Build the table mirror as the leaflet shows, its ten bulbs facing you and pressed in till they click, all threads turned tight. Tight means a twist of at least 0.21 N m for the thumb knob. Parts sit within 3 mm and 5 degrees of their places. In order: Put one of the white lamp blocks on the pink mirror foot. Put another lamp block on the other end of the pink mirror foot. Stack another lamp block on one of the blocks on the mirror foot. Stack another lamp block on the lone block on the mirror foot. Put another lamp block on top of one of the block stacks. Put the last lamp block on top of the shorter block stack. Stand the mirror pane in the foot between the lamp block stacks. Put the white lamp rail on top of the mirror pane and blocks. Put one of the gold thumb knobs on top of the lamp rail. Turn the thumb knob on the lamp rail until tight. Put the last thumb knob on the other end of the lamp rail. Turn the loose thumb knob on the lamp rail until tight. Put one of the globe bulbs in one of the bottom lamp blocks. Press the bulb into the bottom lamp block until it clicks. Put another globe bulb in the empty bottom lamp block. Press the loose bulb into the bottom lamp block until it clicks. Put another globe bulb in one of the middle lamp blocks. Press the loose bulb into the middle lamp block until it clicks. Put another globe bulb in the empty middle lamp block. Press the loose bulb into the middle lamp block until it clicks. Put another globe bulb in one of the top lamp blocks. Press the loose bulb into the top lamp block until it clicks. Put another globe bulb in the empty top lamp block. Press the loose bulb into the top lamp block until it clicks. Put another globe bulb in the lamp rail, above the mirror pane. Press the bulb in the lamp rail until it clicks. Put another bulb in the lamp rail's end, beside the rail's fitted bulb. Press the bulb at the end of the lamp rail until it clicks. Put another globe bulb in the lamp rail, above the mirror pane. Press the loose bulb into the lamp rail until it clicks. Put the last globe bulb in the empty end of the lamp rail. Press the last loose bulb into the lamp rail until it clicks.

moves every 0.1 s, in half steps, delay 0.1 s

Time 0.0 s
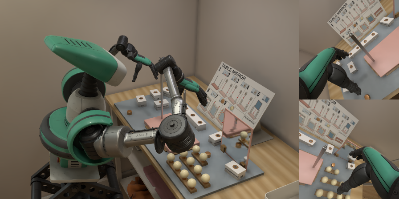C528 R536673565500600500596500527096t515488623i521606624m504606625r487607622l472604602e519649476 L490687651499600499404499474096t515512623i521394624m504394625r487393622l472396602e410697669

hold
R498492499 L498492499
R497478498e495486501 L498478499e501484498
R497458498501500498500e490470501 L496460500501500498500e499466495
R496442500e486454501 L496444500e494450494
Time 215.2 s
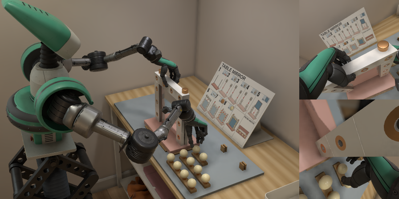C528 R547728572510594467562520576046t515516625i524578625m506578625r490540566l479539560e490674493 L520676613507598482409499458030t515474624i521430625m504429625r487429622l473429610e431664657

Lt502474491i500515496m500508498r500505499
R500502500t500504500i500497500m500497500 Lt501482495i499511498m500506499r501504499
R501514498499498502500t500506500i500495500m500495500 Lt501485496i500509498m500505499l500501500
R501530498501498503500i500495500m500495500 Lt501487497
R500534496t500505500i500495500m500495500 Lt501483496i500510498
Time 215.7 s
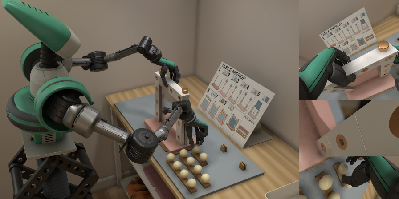C528 R548730571510594467561520576039t515520625i524574625m506574625r490540566l479539560e490674493 L520676613507598482409499458031t515475624i521430625m504429625r488429622l473429610e431664657

R500528496t500505500i500495500m500495500 Lt502472491i499515496m500508497
R501514498t500505500i500495500m500495500 Lt504461483i499521493m500511496r500506498l500502499
Rt500505500i500495500m500495500 Lt504461483i499522493m500512496
Rt500504499i500498500m500498500 Lt504461483i499523493m501513496
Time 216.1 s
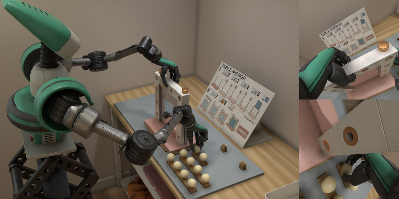C528 R548734571510594468561520577029t515524625i524568626m506568626r490540566l479539560e489676493 L520676613507598482409499458030t515474624i521430625m504429625r487429621l473429609e431664657

Rt501514497i499495499m500495498r500500498l500500498
Rt502522493i499491497m500492496r500500497 Lt503464485i499521493m500512496
Rt503524493i498490497m500490496r500500497l500500497 Lt502470489i500518495m500510497r500505499
Rt503525492i498489497m500488496r500500497 Lt502475492i500515496m500508498r500504499l500501500
R498498499t503524493r500500497l501500498 Lt501479494i500513497
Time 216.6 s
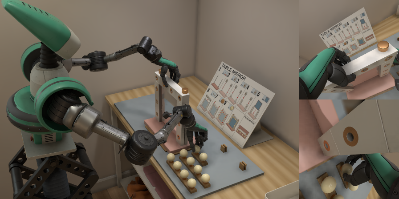C528 R548735571510594468561520577027t514526624i524567625m506568625r490540563l479540557e489676493 L520676613507598482409499458030t515475624i521430625m504429625r487429622l473429609e431664657

R498488499i499488497m499488496r500500497l501501498 Lt501481495i499511497m500507498r500503499
R496472498503500499500r500500497l501501498 Lt501483496i499510498
R485454495514510493500r500500497l500500498 Lt501480494i500511497
R468446489528520487500l500500498 Lt502473491i500515496m500509497r501504499
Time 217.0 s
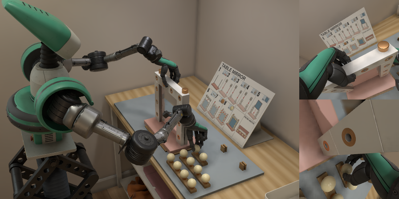C528 R547731571510594469561519577026t515526624i524567625m506568625r490540560l479540554e489675490 L520676613507598482409499458031t515476624i521430625m504429625r487429621l473429609e431664657

R451460481541532479500r500501498l500500498 Lt503468489i500517495m501510497
R441476479549538477500 Lt503465486i499519494m501511496r500505499
R436490481554540475500 Lt503464486i499520494r500505499
R436492485554540475500r499501499l500501499 Lt503465486
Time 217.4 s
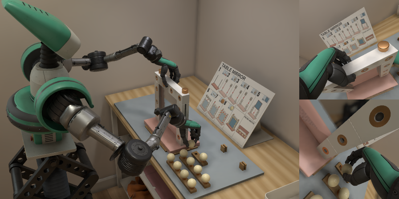C528 R540725569517598490576493565026t515526625i524567625m506568625r491541558l479540552e483676477 L520676613507598482409499458030t515475624i522430625m505430625r487429621l473429609e431664657

R439498489554538475500 Lt503466487
R443500495554538475500 Lt503468488i499518495m500510497
R448504502554540475500r500501499l500501499e451548488 Lt502471489i499517495
R451508510554540475500 Lt502473491i499516496m500509497r500504499
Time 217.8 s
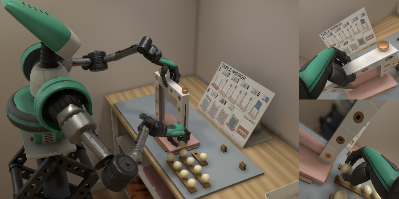C528 R528724567535592519585460535026t515526625i524567625m506568625r490541557l478541551e471681466 L520676613507598482409499458030t515475624i521430625m505430625r487429621l473429609e431664657

R457514517554540475500 Lt502475492i500515496
R461518521554540475500 Lt501476492i500514496
R467520527554542475500 Lt501476493m500508498
R469522532554542475500e449580580 Lt501477493i499514497
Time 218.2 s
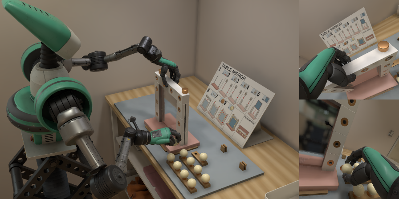C528 R521725571557573537581441493026t515526625i524567625m506568625r490542556l478542551e461695470 L520676613507598482409499458030t515475624i522430625m504429625r487429622l473429609e431664657

R473524538554540475500e453572595 Lt502474492m500509498
R479524539551538476500e458560602 Li499515496m500509497
R494516535538528480500
R511508527521516488500
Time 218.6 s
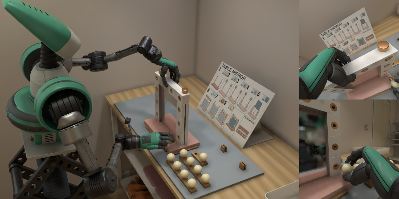C528 R516729578580544540560441446026t515526625i524567625m506568625r490542556l478542551e450711491 L520676613507598482409499458030t515475624i521430626m504430625r487429622l473429609e431664657

R515502516509506495500
hold
hold
hold
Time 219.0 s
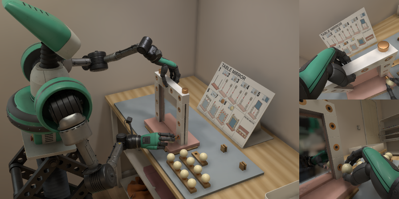C528 R519730581583539539555442440026t515526625i524567625m506568625r490542556l478542551e450712495 L520676613507598482409499458030t515475624i521430625m504430625r487429621l473429609e431664657

hold
hold
R499498497
hold
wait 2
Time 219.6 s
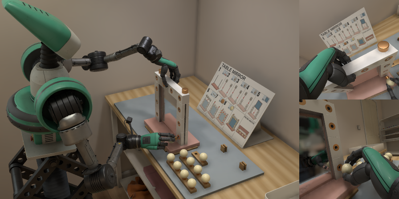C528 R519730581583539539555442440026t515526625i524567625m506568625r490542556l478542551e450712495 L520676613507598482409499458030t515475624i521430625m504430625r487429621l473429609e431664657

R499502502503502495500
R500502504505502489500
R500502504
R502500501
R502500501
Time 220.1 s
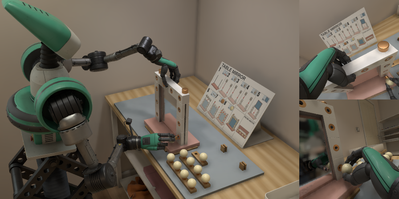C528 R519730582585534539552441438026t515526625i524567625m506568625r490542556l478542551e450712497 L520676613507598482409499458030t515475624i521430625m504430625r487429621l473429609e431664657

R505498503
R507498503
R509498504
R511500505t504524493r500501500
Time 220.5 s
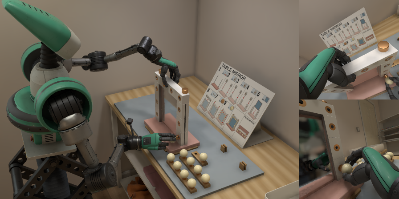C528 R520730582585534539552441438026t515526625i524567625m506568625r490542556l478542551e451712497 L520676613507598482409499458030t515475624i521430625m504430625r487429621l473429609e431664657

R511500505
hold
R505498503
hold
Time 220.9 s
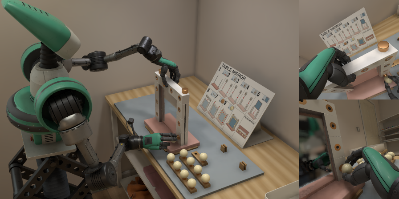C528 R521730583585534539552441438027t515525625i524567625m506568625r490543556l478542551e451712498 L520676613507598482409499458030t515475624i521430625m504430625r487429621l473429609e431664657

hold
Rt502512497i499494498m500494498 L500500500
R504498502t500501500i500501500m500499500 L502500501
Rt500499500m500501500
Rt500499500i500502500m500502500 Lt501474492
Rt501499500i500502500m500502500
Rt501498500i500503500m500503500
Rt501492500i500508500m500508500r500499504l500498503 Lt501473491
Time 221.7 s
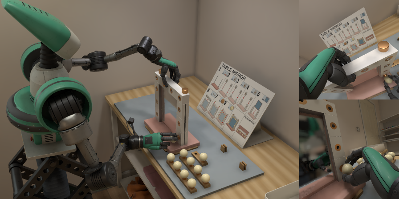C528 R522730583585534539552441438032t515522625i524570625m506570625r490543556l478542551e451712498 L521676613507598482409499458030t515476624i521430625m504430625r487430621l473429609e431664656

R496500498t500492499
R485498490t500495500r500497504l501498506
R474496481t500499500r500499505l500500504 Lt501472491i500515496
R473490469t500501500r500499505l500500502
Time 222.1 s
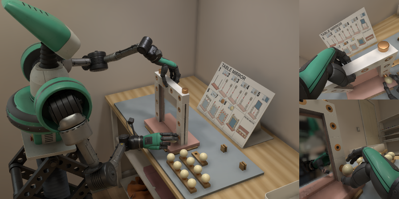C528 R520729582585534540552441438047t515515624i524577625m506578625r490541561l478540555e450712496 L521676613507598482409499458030t515476624i521430625m504430625r487430621l472429609e431664656

R481484465r500500504l500500502
R500484471
R518486482
R527488495r500500501l501500501
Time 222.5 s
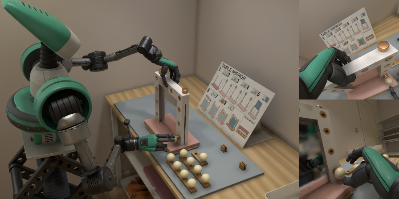C528 R518727576585534539552441438046t515516624i524577625m506578625r490540565l478540558e450711490 L521676613507598482409499458030t515476624i522430625m504430625r487430621l473429609e431664656

R529486505e520494505 L497500501
R527488508l500500501
R526490506l500499501 L496500498
R528492507t503506500
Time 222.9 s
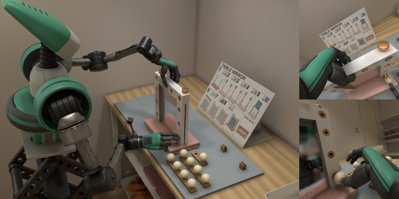C528 R522725576585535540553442439052t512510624i524577625m506578625r490540566l479540559e452710490 L520676613507598482409499458030t515475624i522430625m504429625r487429621l473429609e431664657

R528494507t505509501 L496500498t501474492m501510497
R526498506t506511501 Lt501476492
R525498503t508513501
Rt510515501 Lt500478493r501505499
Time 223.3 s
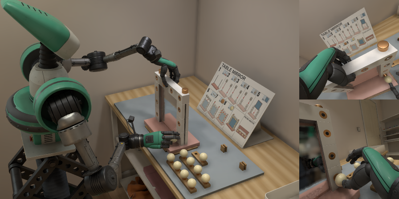C528 R522724576583536541555442440054t509508624i524577625m506578625r490540566l479539560e453709489 L520676613508598482409499458030t515474624i522429626m505428626r487428622l473428609e431664657

Rt511517500
Rt512519500
Rt513520500
Rt513521499
Rt514523499
Rt515524498 Lt501477492
Rt515525498
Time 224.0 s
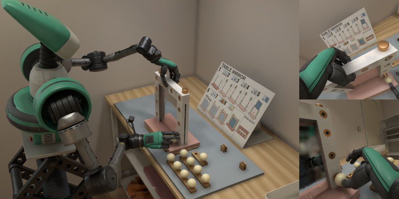C528 R522724576583537542556442440053t511510624i524577625m506578625r490540566l479539560e453709489 L520676613508598482409499458030t515474624i522429626m505428626r488428622l473428609e431664657

R514500502t516526497 L500500500
R493508497t516527497 L502500501t501474491i499519495m500512496r500505499
R485506484501506498500t515526496 L504500502t501473490
R490494471498504510500t511523496 Lt501471490
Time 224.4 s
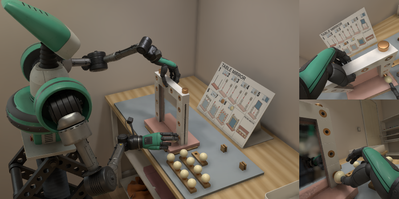C528 R520725575584537541555442440035t524527624i524577625m506578625r490540566l479539560e451710488 L520676613507598482409499458030t515475624i522430626m505430625r488429622l473429609e431664657

R513482453488502530500t500504499 Lm500510497
R543468441480500551500t491486503e526464440 Lt501471490i499516495m500509497
R567460434474496563500t489482503e545450442 Lt501472491i499515495
R575456436472494569500t492486502e555444453 Lt501474492i499514496
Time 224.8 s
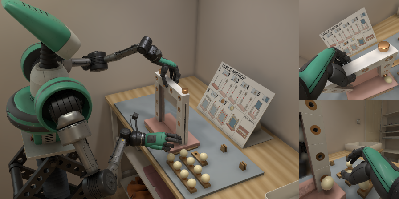C528 R525722566572559536568451445036t521527624i524577625m506578625r490540566l479539560e453706481 L521676613507598482409499458030t515476624i522431625m504430625r487430621l473429609e431664657

R574460438471494570500e559446473 Lm500508497
R575462440473494571500e566450496
R574470447473494571500e571458518
R574476455473492571500
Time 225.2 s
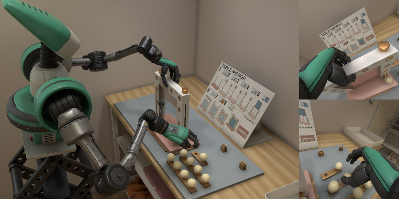C528 R540715551529593522588483456045t515517625i524577625m506578625r490540566l479539560e468693476 L521676613507598482409499458030t515476624i522431625m504430625r487430621l473429609e431664656

R572488474473492571500 Lt501473491i499515496
R569502495473492571500
R557524520475494563500
R545542541480494552500 Lt502472490m500509497
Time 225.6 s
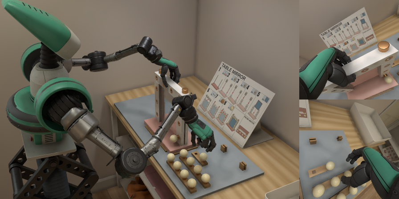C528 R551714548486599507591516461045t515517625i524577625m506578625r490540566l479539560e480688488 L521676613507598482409499458030t515476624i521431625m504430625r487430621l473430609e431664657

R534556554481496544500
R523558544485496531500
R511556527490498515500 Lt502470490i499517495
R503542508 Lt502469490
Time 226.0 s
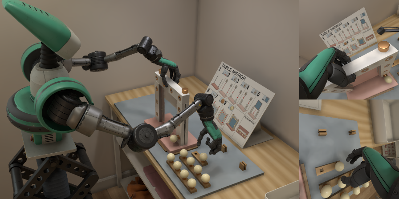C528 R556725557458591495584537460045t515517625i524577625m506578625r490540566l479539560e489679514 L521676613507598482409499458030t515476624i521431625m504430625r487430621l473430609e431664656

hold
R501504498 Lt502470490i499516495
Lt502472491m501509497
hold
hold
